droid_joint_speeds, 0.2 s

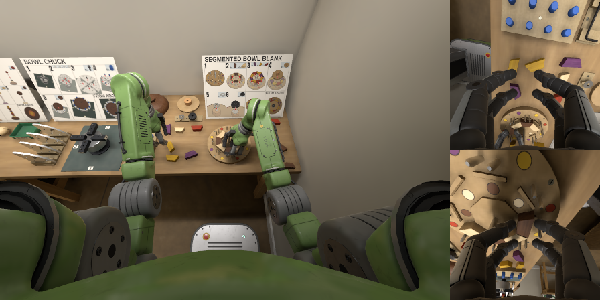R joints -11 -13 66 54 156 131 -43, 480 -18 50, -5 38 -92, -98 -21 -3, 27, tips 18 -21 147, 18 22 146, -18 20 147, -18 -19 146. L joints 10 -20 92 43 115 154 -66, 483 266 135, 0 0 -100, 99 16 0, 26, tips 18 21 146, 18 -21 146, -18 -20 146, -18 21 147. Torso joints 678. Base. Head 0 60. Camera 99 1 708, 49 0 -87, 0 -100 0

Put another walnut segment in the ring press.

[-0.01, -0.01, 0.14, -0.01, -0.11, 0.19, -0.07, 0.79, 0.000, 0.000, 0.000, 0.000, 0.000, 0.000, 0.000, 0.000, 0.000, 0.000, -0.011, 0.004, 0.00, 0.00, 0.00, 0.00, 0.00, 0.00, 0.00, 0.79, 0.000, 0.000, 0.000, 0.000, 0.000, 0.000, 0.000, 0.000, 0.000, 0.000, 0.000, 0.000, 0.000, 0.000, 0.000, 0.00, 0.00, 0.00]
